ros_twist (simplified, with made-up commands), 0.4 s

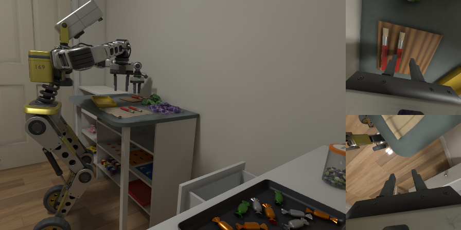R 326 -284 981, 0 0 -100, 100 -1 0, 44. L 529 402 867, 0 0 -100, -87 -49 0, 34. Base. Camera 191 -1490 1142, 32 92 -23, 95 -31 7

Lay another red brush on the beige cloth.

right_twist: {linear: {x: 0.000, y: 0.000, z: 0.000}, angular: {x: 0.00, y: 0.00, z: 0.00}}
right_gripper: {position: 0.044}
left_twist: {linear: {x: 0.015, y: 0.040, z: -0.074}, angular: {x: -0.01, y: -0.01, z: 0.02}}
left_gripper: {position: 0.034}
cmd_vel: {linear: {x: 0.000, y: 0.000}, angular: {z: 0.000}}
